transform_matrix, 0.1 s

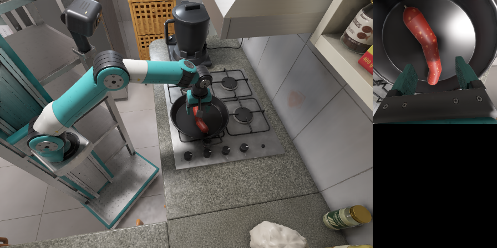R 568 368 104, 0 0 -100, -71 -71 0, 74. Camera 831 -125 795, -31 47 -83, 82 58 3
matrix: 0.706 -0.708 0.002 0.568 -0.708 -0.706 0.001 0.368 0.001 -0.002 -1.000 0.104; gripper: 0.074

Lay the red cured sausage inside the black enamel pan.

matrix: 0.705 -0.709 0.001 0.560 -0.709 -0.705 0.000 0.355 0.001 -0.001 -1.000 0.154; gripper: 0.094
